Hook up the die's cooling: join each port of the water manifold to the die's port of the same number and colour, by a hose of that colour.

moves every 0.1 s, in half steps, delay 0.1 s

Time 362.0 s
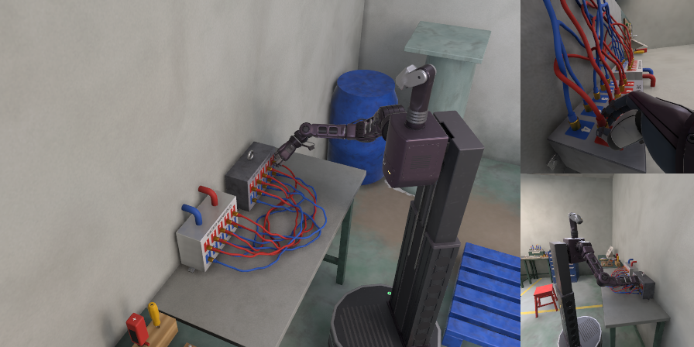C539 R508852707440576527459500409010t516532603i523554606m506556606r492536547l481535543e603807698

R474494528
R472494531
R472494531
Rt505539469m497469482r499500499
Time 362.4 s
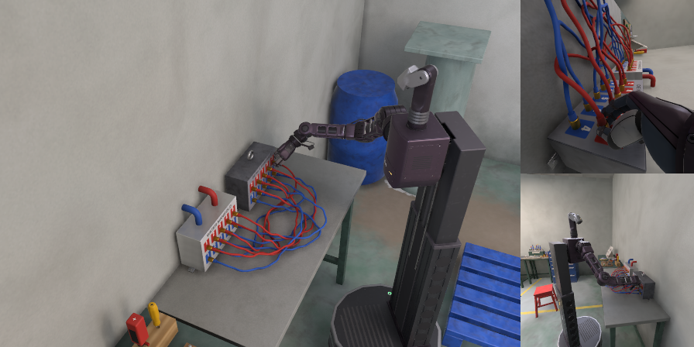C539 R507852708440576526459499409010t516534602i524555606m507557607r492536547l481535543e601806698

hold
hold
R480494522
R485494516
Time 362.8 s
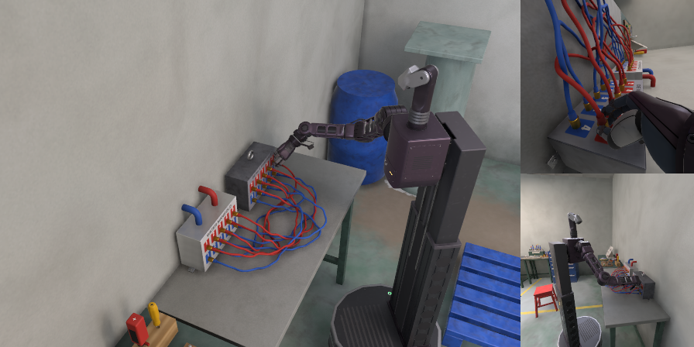C539 R507852708441576526460500408010t517534602i524556606m506557607r491536547l481535542e600806698

R488492513500508500500
R491492510495506493500
R489490509494506489500
R488490510494506486500
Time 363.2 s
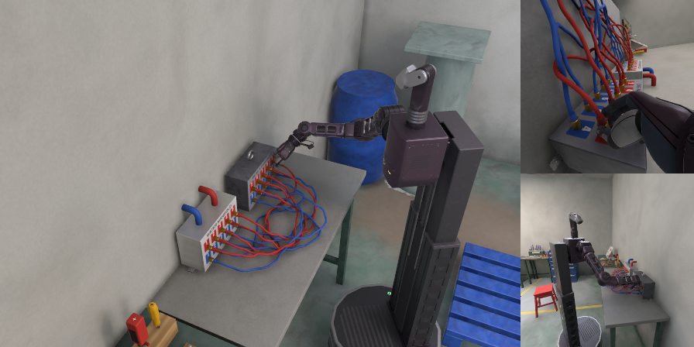C539 R507852708444579525459499409010t516534602i523555606m505557607r491536547l481535542e601806698

R486488512495506487500
R488488513497504489500
R488490513497504494500
hold
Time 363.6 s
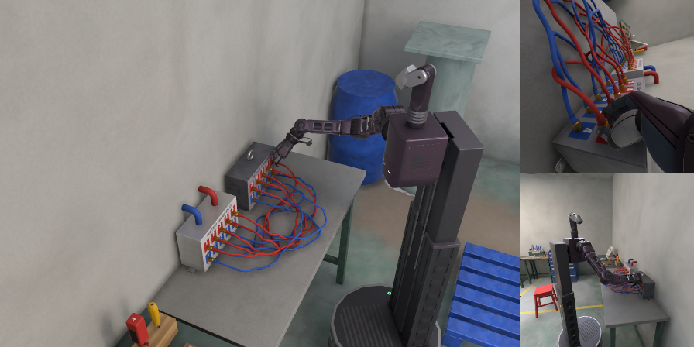C539 R507851708452585522459500409010t516534602i523555606m505557607r491536547l481535542e598803700

hold
R488496513503504506500
R486500515505504510500
R485500519
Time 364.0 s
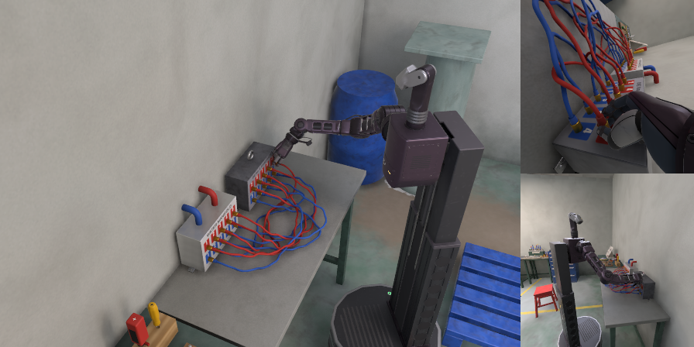C539 R507851708451585521459499409010t516534602i523555606m505557607r491536547l481535542e597803700

R480500525
R474498528503506503500
R472498531
R479498529
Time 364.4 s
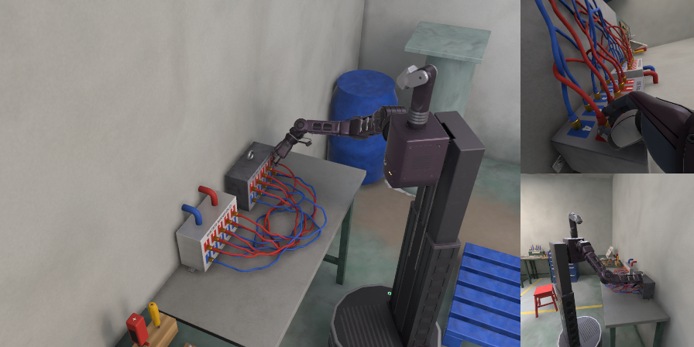C539 R506852708450584522459499409009t516535602i524556606m505558607r491536547l481535542e596804699

hold
hold
R489500512t503530480i493476490m498474487
R500500497t501512495i497491498m500490497
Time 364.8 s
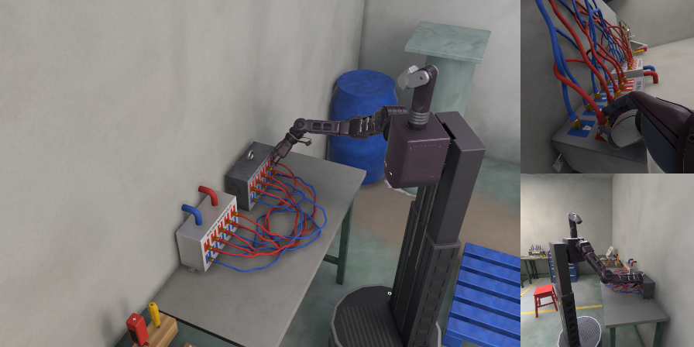C539 R506852709450584522459499409009t516535602i525556606m506559607r491536547l481535542e595803699

R504502496t499499500i498502500m499501500
R507498495t499498500i497505500m498503500
R515480495t500496500i499505500m499504500e523486516
R529460492t499478502i499513499m499512498r500499504l501498502
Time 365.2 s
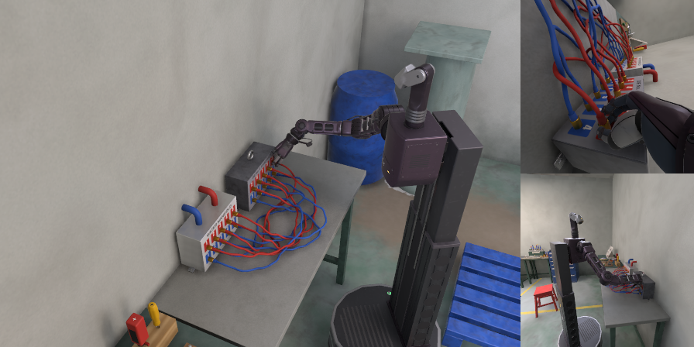C539 R507851709449583524457499410017t516532602i525561606m506563607r491536547l481535542e600803701

R551444492501510501500t498471503i497523498m499519498r500499503l501499504
R566436493500518500500i496516499m499512499r500498506
R578434498500526500500t498487500i496505499m500504499r500500503l500500505
R581436504500530500500r500500503e597478507
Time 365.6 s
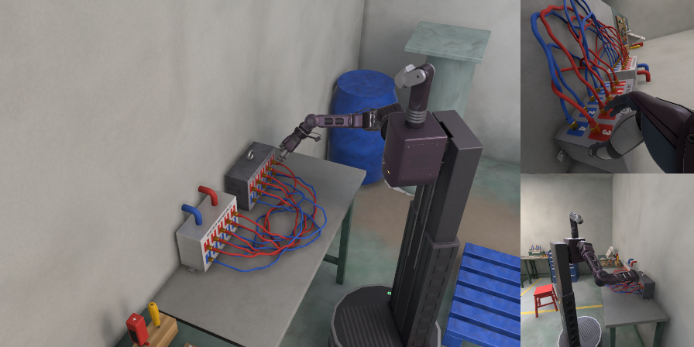C539 R517841708451582528450500414061t514506605i522580605m505578606r491534552l482533546e611798705

R584442512500532500500m500499500
R583448516500532500500i500499501m500499500r500500502
R571460517500526500500l501500501
R554472512500518500500
